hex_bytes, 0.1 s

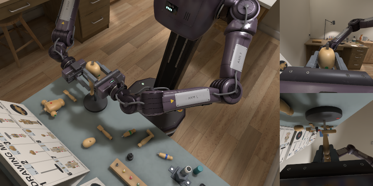R -115 724 522, 74 21 -64, 65 1 76, 18. L -99 592 509, -73 0 68, 68 0 73, 46. Base. Camera 827, 11 81 57, 99 -13 0

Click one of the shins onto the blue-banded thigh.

8008008008008008007858068007FE8008008006ED800800800
